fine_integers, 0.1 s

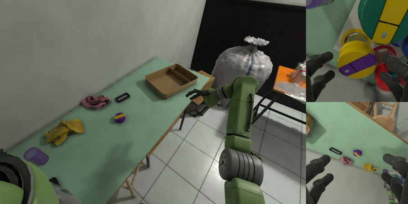R 601 -114 283, 14 68 -72, -98 -1 -20, 88, tips 19 -52 146, 18 52 147, -18 52 146, -18 -52 146. L 207 805 141, 1 26 -97, -100 -5 -2, 81, tips 18 48 147, 18 -48 146, -18 -48 146, -18 49 146. Base. Camera 112 14 802, 68 10 -73, 14 -99 0
60140,-11445,28290,-17950,16493,5069,8809,1903,-5221,14606,1842,5188,14659,-1842,5235,14637,-1842,-5182,14643,20653,80454,14108,-21257,20270,2592,8054,1810,4809,14686,1842,-4845,14639,-1842,-4798,14597,-1842,4950,14592,0,0,0

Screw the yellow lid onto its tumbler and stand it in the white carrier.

60131,-11486,28293,-17937,16485,5083,8869,1900,-5285,14601,1842,5216,14624,-1842,5259,14627,-1842,-5164,14647,20599,80234,18593,-21269,20282,2580,8001,1804,4793,14695,1842,-4808,14640,-1842,-4797,14698,-1842,4758,14695,-1,4,-3
